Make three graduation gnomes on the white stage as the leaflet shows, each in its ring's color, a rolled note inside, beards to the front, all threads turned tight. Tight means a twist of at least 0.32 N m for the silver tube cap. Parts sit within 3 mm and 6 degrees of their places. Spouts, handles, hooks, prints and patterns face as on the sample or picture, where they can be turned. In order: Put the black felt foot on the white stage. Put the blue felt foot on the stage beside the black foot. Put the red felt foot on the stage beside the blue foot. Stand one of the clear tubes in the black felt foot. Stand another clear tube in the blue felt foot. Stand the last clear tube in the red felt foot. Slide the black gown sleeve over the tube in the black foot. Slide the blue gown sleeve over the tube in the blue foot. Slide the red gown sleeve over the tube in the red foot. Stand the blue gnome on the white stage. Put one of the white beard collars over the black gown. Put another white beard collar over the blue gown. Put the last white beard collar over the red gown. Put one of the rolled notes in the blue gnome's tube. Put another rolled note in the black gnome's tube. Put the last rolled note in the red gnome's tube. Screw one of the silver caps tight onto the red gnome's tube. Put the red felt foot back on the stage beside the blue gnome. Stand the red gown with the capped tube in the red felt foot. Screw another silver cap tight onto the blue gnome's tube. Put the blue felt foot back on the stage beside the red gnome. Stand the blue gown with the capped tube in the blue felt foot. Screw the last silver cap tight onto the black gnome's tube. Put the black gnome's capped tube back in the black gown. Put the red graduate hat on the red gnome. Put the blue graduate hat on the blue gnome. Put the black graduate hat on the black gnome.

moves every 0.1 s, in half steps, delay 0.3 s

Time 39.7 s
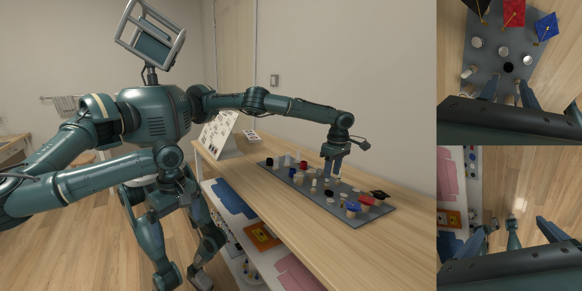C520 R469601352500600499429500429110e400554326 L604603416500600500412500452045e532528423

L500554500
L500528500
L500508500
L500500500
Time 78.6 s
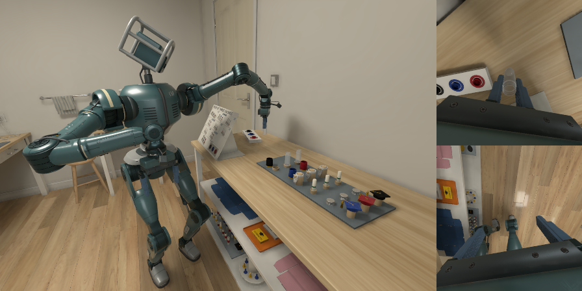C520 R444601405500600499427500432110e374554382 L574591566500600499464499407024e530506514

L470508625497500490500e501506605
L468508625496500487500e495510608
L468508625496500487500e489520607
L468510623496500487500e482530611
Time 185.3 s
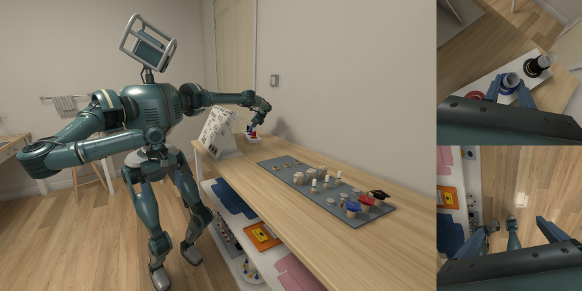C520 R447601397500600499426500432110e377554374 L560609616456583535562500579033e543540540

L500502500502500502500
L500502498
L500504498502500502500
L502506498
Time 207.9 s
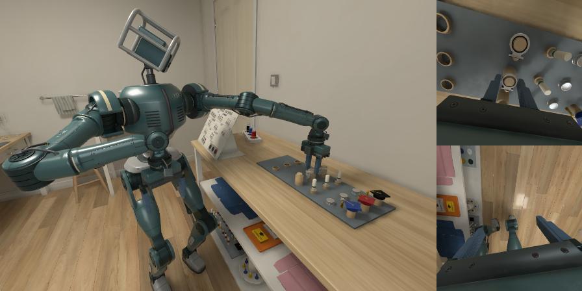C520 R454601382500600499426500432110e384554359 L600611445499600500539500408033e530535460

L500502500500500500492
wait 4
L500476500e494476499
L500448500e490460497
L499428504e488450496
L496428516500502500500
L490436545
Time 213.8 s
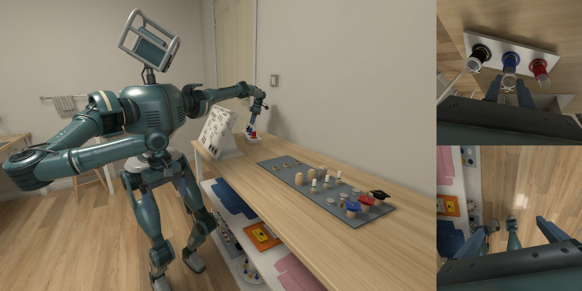C520 R454601382500600499426500432110e384554359 L561597615470595498507500400032e536529556

L504510501
L508512501
L506516503
L502518500500500498500e504514499
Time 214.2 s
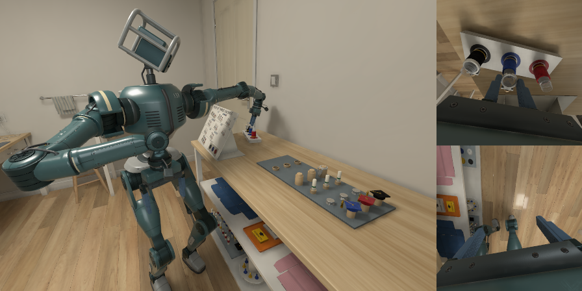C520 R454601382500600499426500432110e384554359 L561599615470595498507500400032e536530557

L498514498500502484500
L496510499502500470500
L496506499503500460500
L496504501503500460500
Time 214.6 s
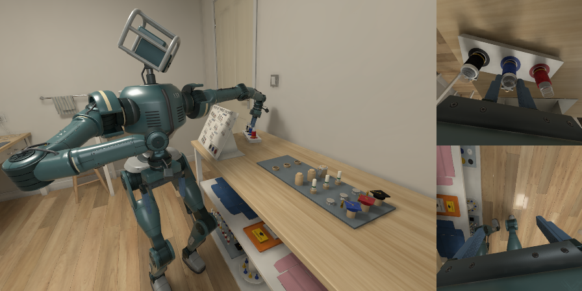C520 R454601382500600499426500432110e384554359 L562603615470596498507500400032e535533558

L496502499503500474500
L498500500
L500500500500500500504
hold
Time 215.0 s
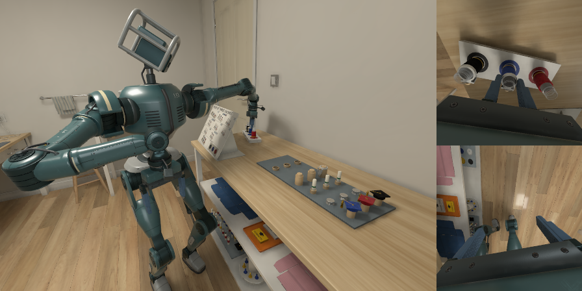C520 R454601382500600499426500432110e384554359 L561604615496600499506499400032e539524550

hold
hold
L500502500500500500515
hold
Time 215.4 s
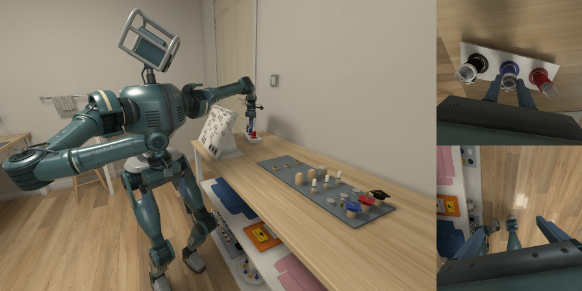C520 R454601382500600499426500432110e384554359 L561604615500600500506500400032e539523549

hold
hold
L500496500
L500486500
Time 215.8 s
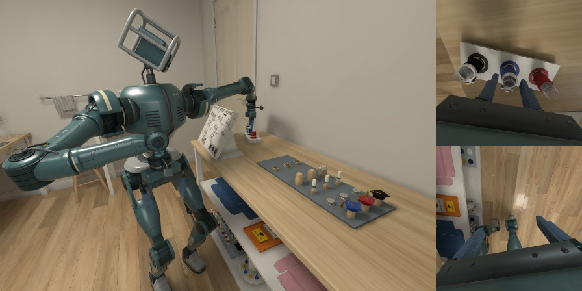C520 R454601382500600499426500432110e384554359 L561604615500600500506500400047e539523549

L502474498
L502466498
L502464500
L500470500
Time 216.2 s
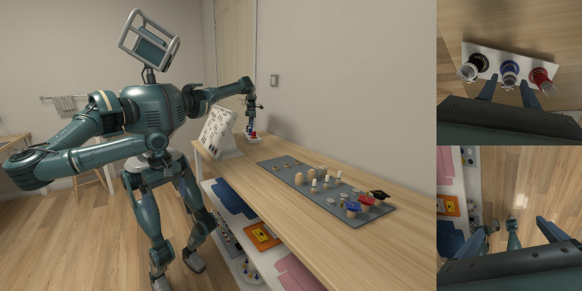C520 R454601382500600499426500432110e384554359 L561602615500600500506500400047e540522549

L500480500
L500490500
hold
hold
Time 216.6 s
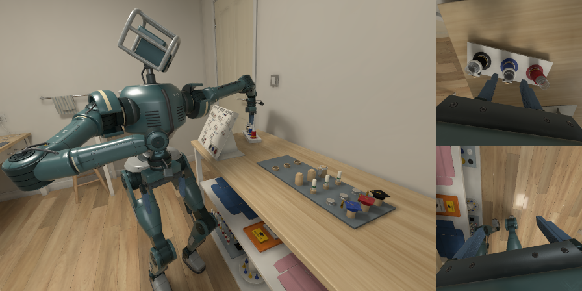C520 R454601382500600499426500432110e384554359 L561595615500600500506500400047e540520547

hold
B508497500
B521492500
B534488500
B537487500
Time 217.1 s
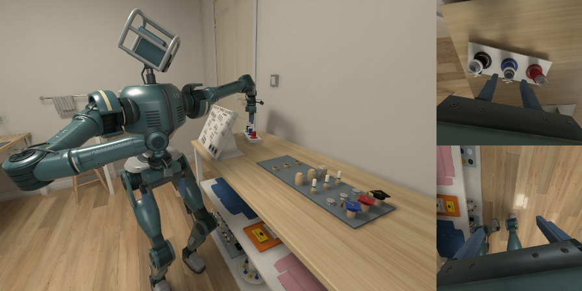C520 R454601382500600499426500432110e384554359 L561595615500600500506500400047e540520547

B529490500
B513495500
hold
hold
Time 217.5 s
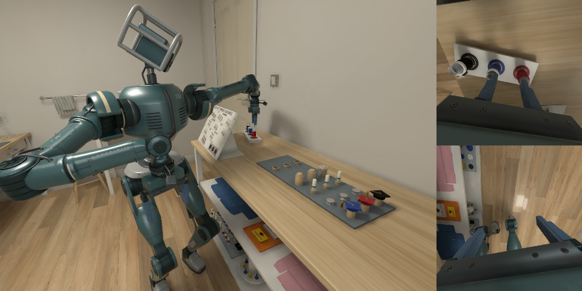C520 R459601370500600499426500432110e388554347 L566594603500600500506500400047e545520535

hold
hold
hold
hold
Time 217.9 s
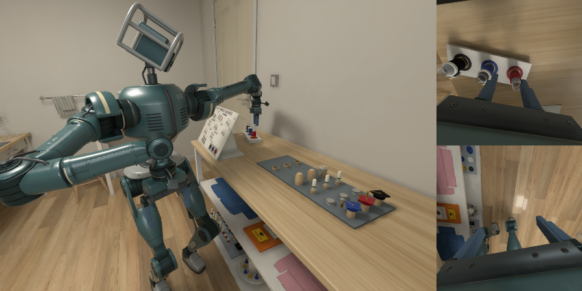C520 R460600367500600499426500432110e390554344 L567595601500600500506500400047e546520532

L503480492
L507462477
L520462444500498500500
L530472413500496500500
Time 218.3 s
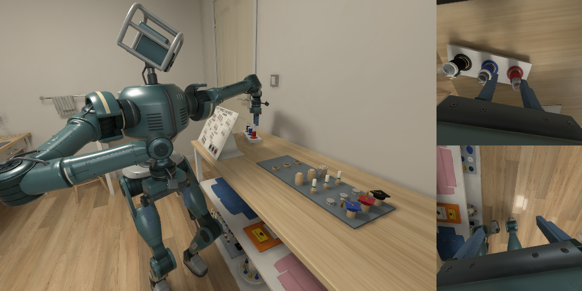C520 R460601367500600499426500432110e390554344 L567594601500600500506500400047e546520532

L537486392500494500500
L540498384500494502500e513468403
L540506380500492502500
L540506380500492500500
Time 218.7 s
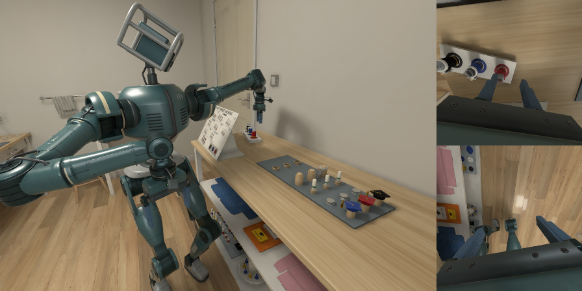C520 R460601367500600499426499432110e390554344 L572587587500600500508500400047e549514521

L540508380498492500500
L540508380498492500500
L540508382500490500500e489498414
L540508382500490500500e484500419
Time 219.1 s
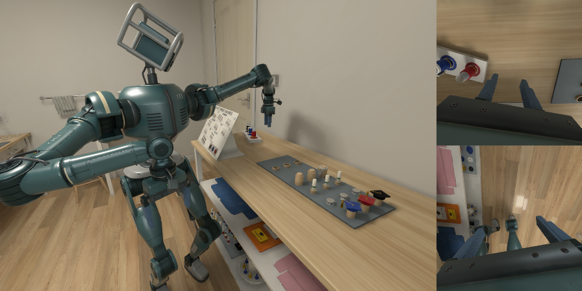C520 R460601367500600499426499432110e390554344 L580588561500600501514501401047e551509499

L540506380498492500500e482506421
L542506381498492500500e482512425
L542508381500490500500e481514431
L540510382500490500500e480518437
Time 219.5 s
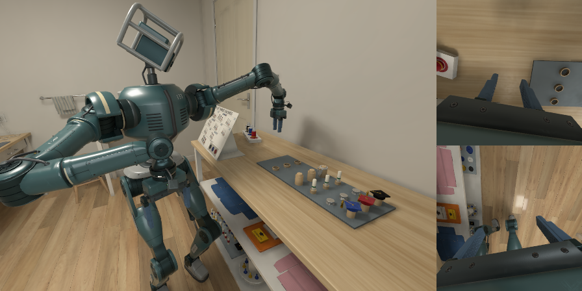C520 R460601367500600499426500432110e390554344 L589590535500600500521500402047e549508480

L540508380500490500500e479520443
L542506381498490500500
L540508382498492500500
L540508382500492500500
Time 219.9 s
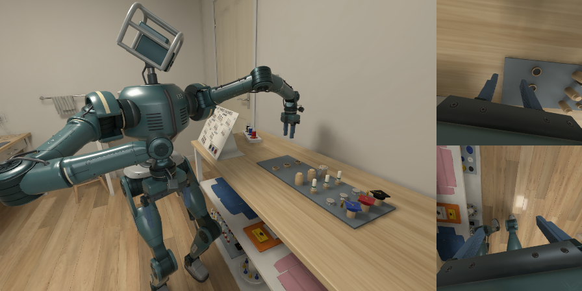C520 R460601367500600499426500432110e390554344 L597592510500600501527501404047e545512465

L540508380500492500500e490528470
L542508381498492500500e492528481
L542514384498492500500e499536490
L539522388500494500500e506542499
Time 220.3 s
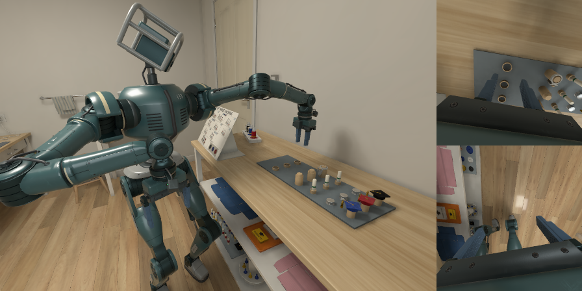C520 R460601367500600499426500432110e390554344 L606594484499600501533501406047e541518455

L533532404500496500500
L526542429
L515544462498498498500
L508538485
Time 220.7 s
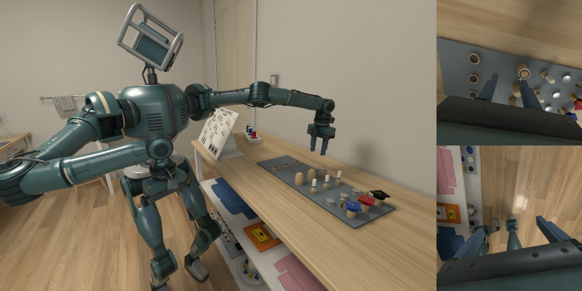C520 R460601367500600499426500432110e390554344 L614597459499600501538501407047e541525452

L502522498
hold
hold
hold
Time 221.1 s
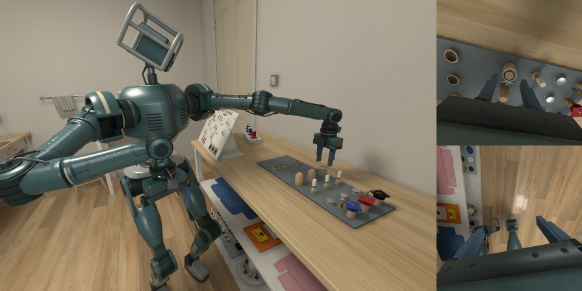C520 R460601367500600499426500432110e390554344 L616606452500600500539500408047e543534454

hold
L502510500
L504520501
L504524503
L502520500
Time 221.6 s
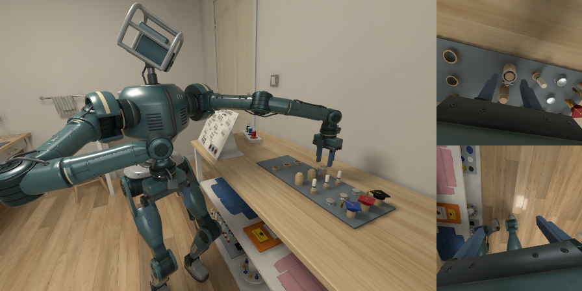C520 R460601367500600499426500432110e390554344 L616606452500600500539500408047e543535454

L500512500
hold
hold
L500500500500500500480
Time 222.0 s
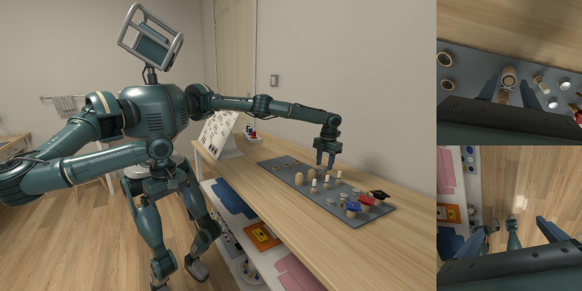C520 R460601367500600499426500432110e390554344 L617611452500600500539500408047e544538455

hold
hold
hold
hold
hold
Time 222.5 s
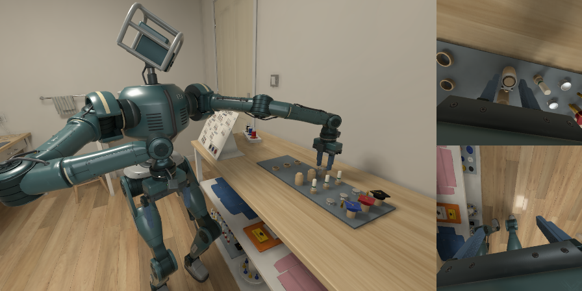C520 R460601367500600499426500432110e390554344 L617611452500600500539500408038e544538455

L500502500500500500492
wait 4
L500474500
L500448502
L497428504e493452491
L492428515e493446491
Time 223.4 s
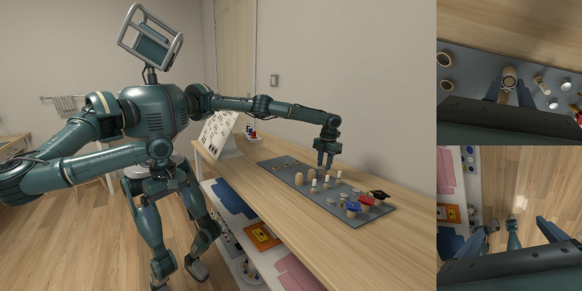C520 R460601367500600499426500432110e390554344 L617611452500600500539500408032e544538456

L482438548500502500500e484442486
L469454583500504500500e482446485
L458470605500506500500e487448494
L454482615502508502500e491456505
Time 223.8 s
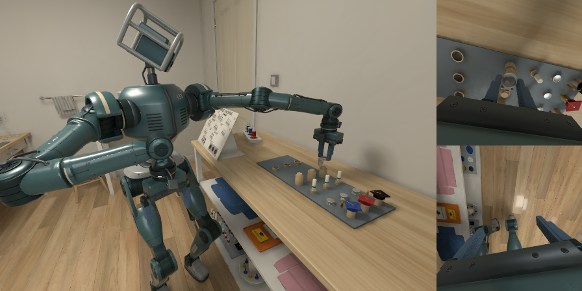C520 R460601367500600499426500432110e390554344 L616598453500600500539500408032e543529454

L452490619502508502500e500464514
L452494621502508500500e505468521
L454496621500508500500e510470530
L454496621500510500500e515474538
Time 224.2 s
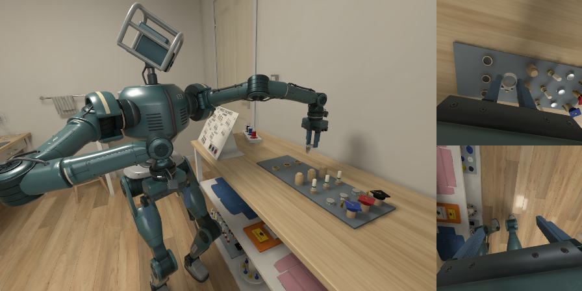C520 R460601367500600499426500432110e390554344 L608591474500600499535499406032e539518452

L454496619502510500500e518474547
L454494619502510500500
L452492619500510502500
L454494621500510502500
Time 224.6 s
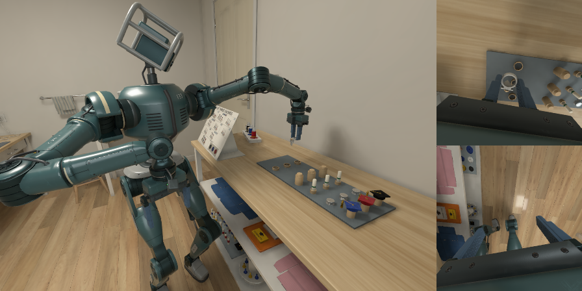C520 R460601367500600499426500432110e390554344 L599590500500600499529499404032e541511458

L454496621502510502500e520484575
L454494619501510504500
L454494619499510508500
L454494619499510510500
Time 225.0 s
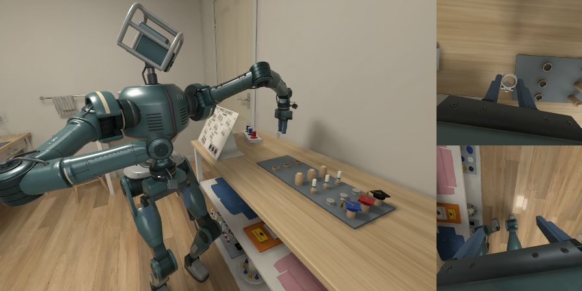C520 R460601367500600499426500432110e390554344 L589588526499600499522499402032e546507471

L454496619500510512500e514512593
L454494619500508514500e509516598
L454494619498508516500
L454496619498506518500
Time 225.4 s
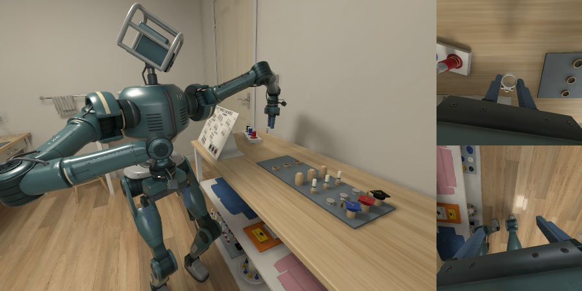C520 R460601367500600499426500432110e390554344 L579587551494600499514500401032e550507490

L457498611500506516500
L463502598500504516500
L472514571500502514500
L482528546500500512500
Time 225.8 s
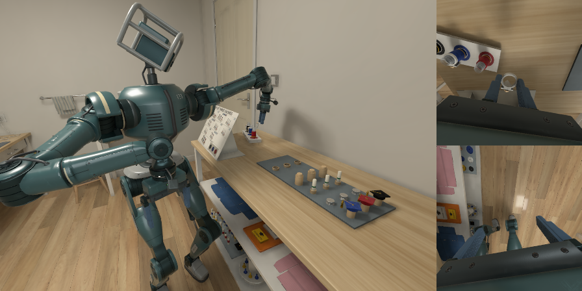C520 R460601367500600499426500432110e390554344 L569586577482598498509500400032e551512511

L493536521499500508500
L499536506499500504500
L502522500
hold
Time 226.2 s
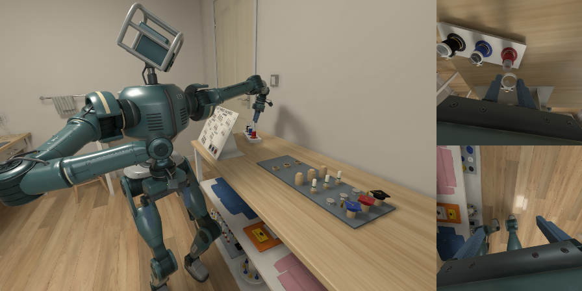C520 R460601367500600499426500432110e390554344 L563589593472596498507500400032e549521527

L500500500
hold
hold
L500508500
L500516500
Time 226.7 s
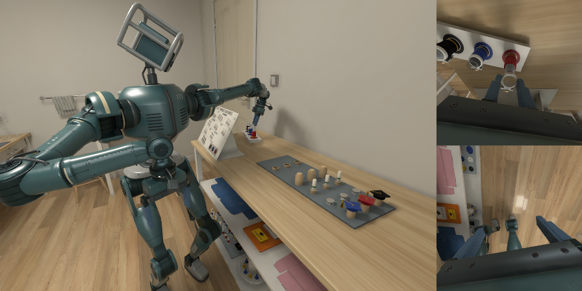C520 R460601367500600499426500432110e390554344 L563594594470595498507500400032e549524529

L500518500
L500514500
L498512500e497498504
L496512499e497496504
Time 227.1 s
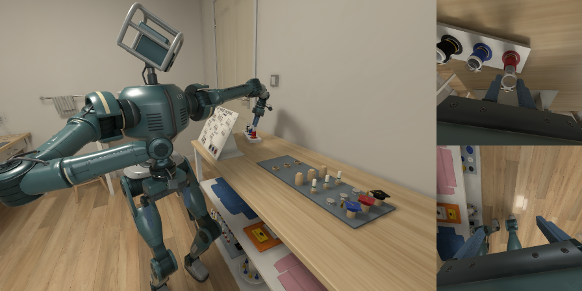C520 R460601367500600499426500432110e390554344 L563596594470595498507500400032e548525529

L498512500
L500512500
L504512501
L506512501
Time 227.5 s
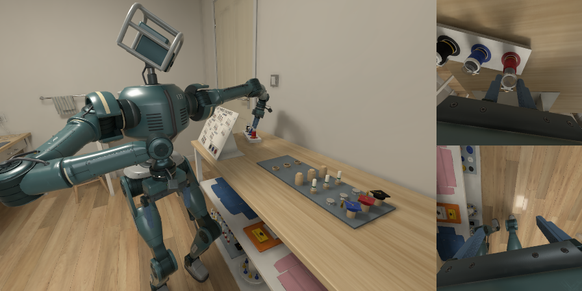C520 R460601367500600499426500432110e390554344 L562598594470595498507500400032e548525530

L506516501
L502518500500500498500
L498516500500500484500
L496510497502502468500
